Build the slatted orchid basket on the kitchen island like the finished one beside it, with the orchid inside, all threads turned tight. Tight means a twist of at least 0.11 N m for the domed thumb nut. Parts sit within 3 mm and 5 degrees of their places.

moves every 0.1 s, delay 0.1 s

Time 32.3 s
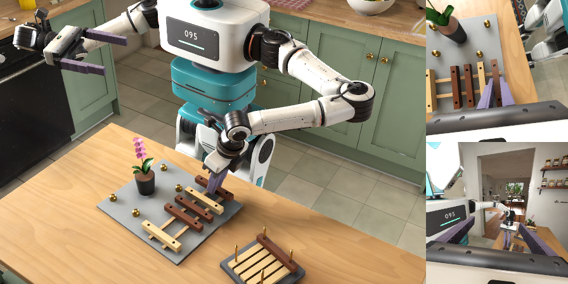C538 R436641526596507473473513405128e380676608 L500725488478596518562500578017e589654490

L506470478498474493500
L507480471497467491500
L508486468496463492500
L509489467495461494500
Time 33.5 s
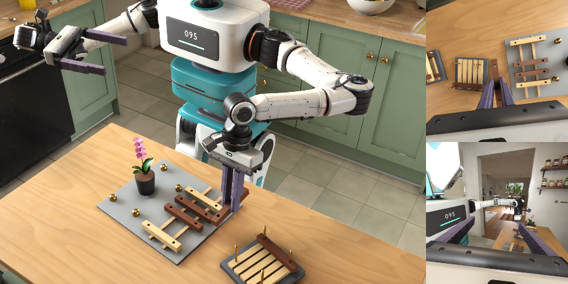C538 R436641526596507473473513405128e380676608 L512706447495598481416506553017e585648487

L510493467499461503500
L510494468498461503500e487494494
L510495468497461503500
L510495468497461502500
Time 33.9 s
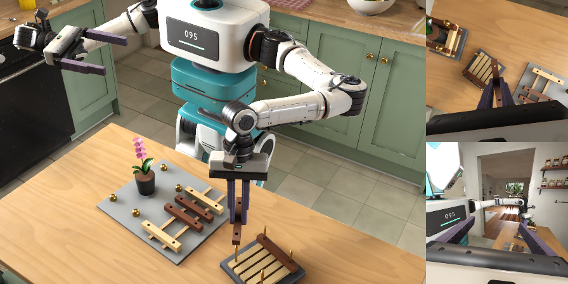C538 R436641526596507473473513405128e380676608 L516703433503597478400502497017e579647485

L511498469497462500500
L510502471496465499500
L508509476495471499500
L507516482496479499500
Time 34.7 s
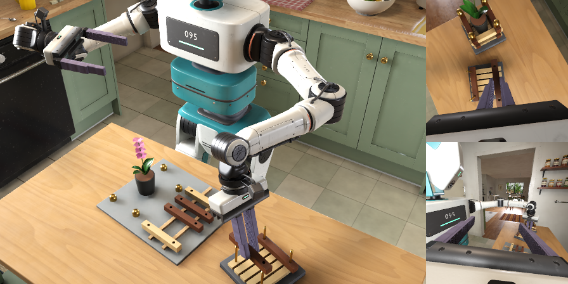C538 R436641526596507473473513405128e380676607 L522711418518596477421500439017e568649480

hold
hold
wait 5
L500501500
L500502500
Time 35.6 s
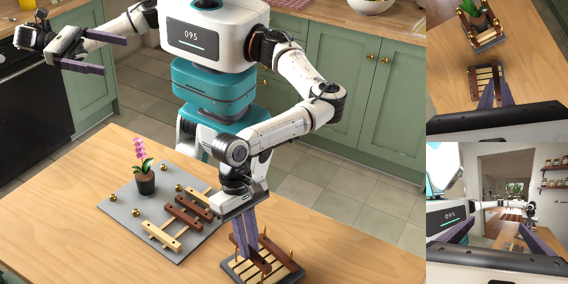C538 R436641526596507473473513405128e380676607 L522711418518596477421500439017e568649480

L500503500
L500503500
L500503500
L500504500
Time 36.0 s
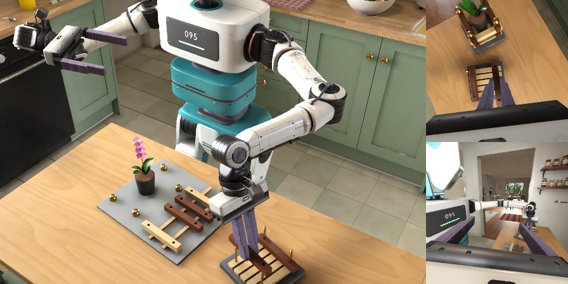C538 R436641526596507473473513405128e380676607 L522712418518596477421500439017e568649480

L500506500
L501506500
L500506500
L500505500
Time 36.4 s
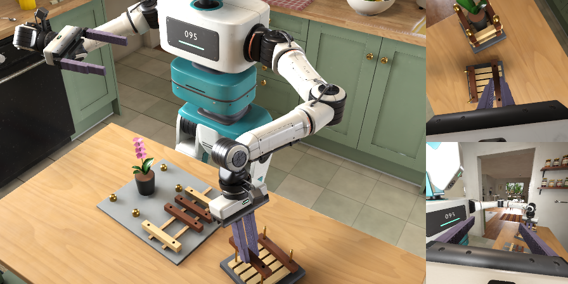C538 R436641526596507473473513405128e380676607 L522715418518596477421500439017e568650480

L500505500
L500505500
L500506500
L500506500
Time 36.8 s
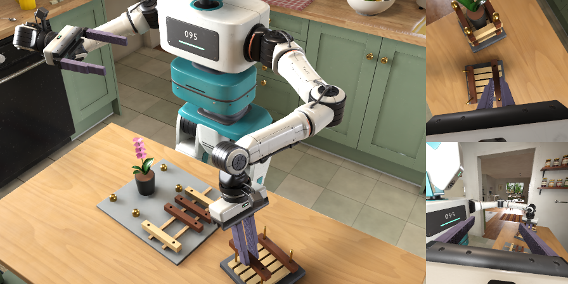C538 R436641526596507473473513405128e380676607 L522717418518596477421500439017e568651480

L500506500
L500506500
L500505500
L500505500
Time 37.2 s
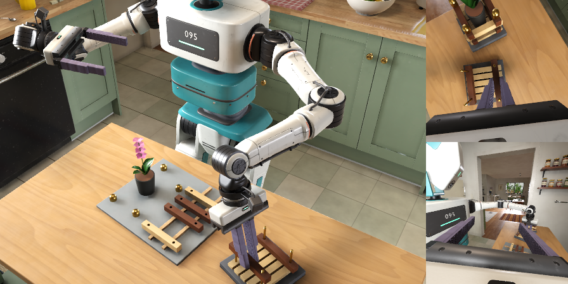C538 R436641526596507473473513405128e380676607 L522720418518596477421500439017e568652480

L500506500
L500506500
L500506500
L500505500
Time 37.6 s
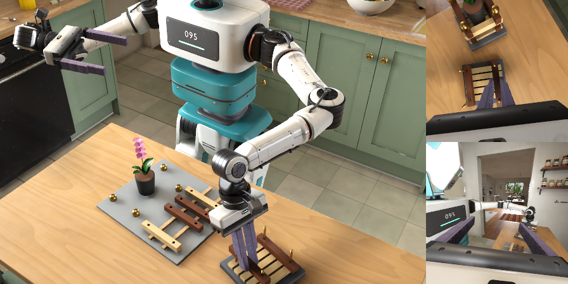C538 R436641526596507473473513405128e380676607 L522722418518596477421500439017e568653480

L500505500
L500505500
L500506500
L500506500
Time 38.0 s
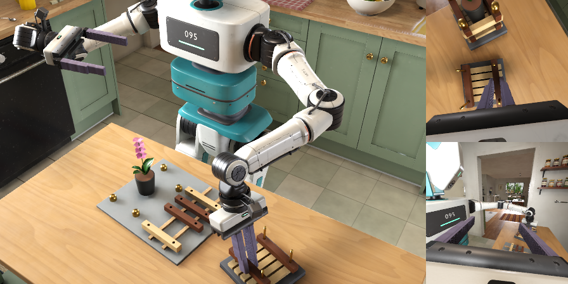C538 R436641526596507473473513405128e380676607 L522725418518596477421500439016e568654480

L500506500
L500506500
L500506500
L500505500
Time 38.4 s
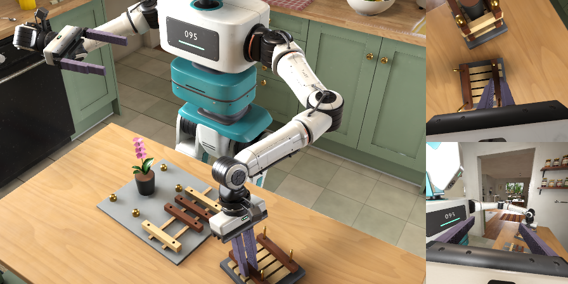C538 R436641526596507473473513405128e380676607 L522727418518596477421500439016e568655480

L500505500
L500504500
hold
hold
L500502500500499500515
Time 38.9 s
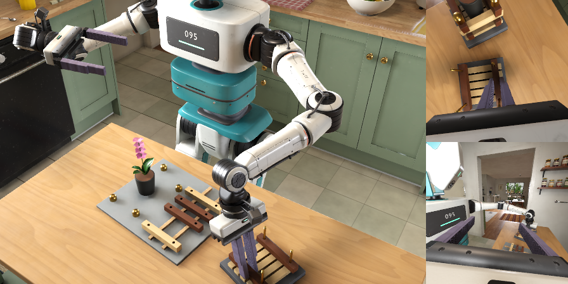C538 R436641526596507473473513405128e380676607 L522729418518596477421500439016e568655480

hold
hold
hold
hold
